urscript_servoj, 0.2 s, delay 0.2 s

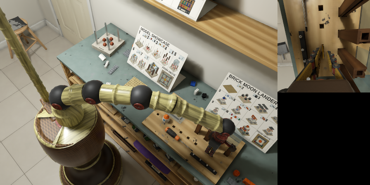R joints 51 61 10 40 0 68 -149, 556 -639 68, 0 0 -100, 99 15 0, 20. Torso joints 216. Base. Camera -52 -788 1298, 35 47 -81, 79 -61 -1
servoj([0.8824, 1.0716, 0.1777, 0.7009, -0.0007, 1.1849, -2.6051])
rq_move(216)
set_torso([0.216])
set_base([0.000, 0.000, 0.0000])

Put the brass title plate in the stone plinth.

servoj([0.8855, 1.0954, 0.1837, 0.6932, -0.0010, 1.1647, -2.6081])
rq_move(254)
set_base([0.000, 0.000, 0.0003])
